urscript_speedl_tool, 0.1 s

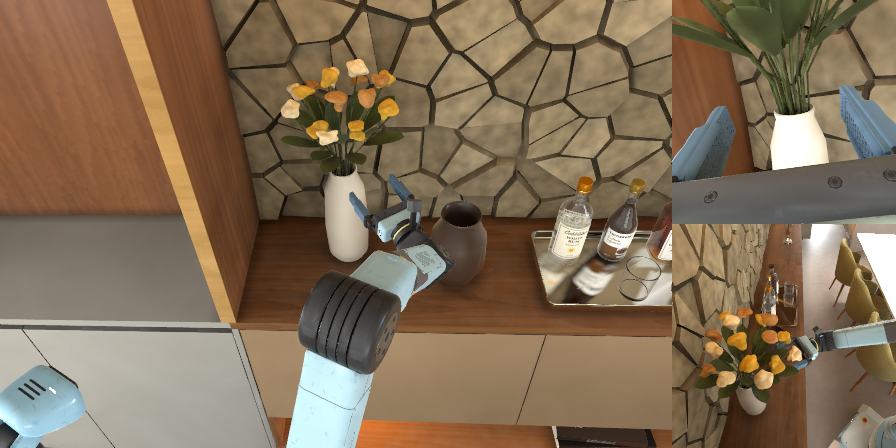R 28 862 976, -47 -19 86, 88 -5 47, 94. Camera 2097, -5 70 71, 100 7 0

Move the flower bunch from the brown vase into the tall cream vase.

speedl(in_tool([0.007, 0.003, -0.017, 0.00, 0.00, 0.00]), a=5)
rq_move(0)
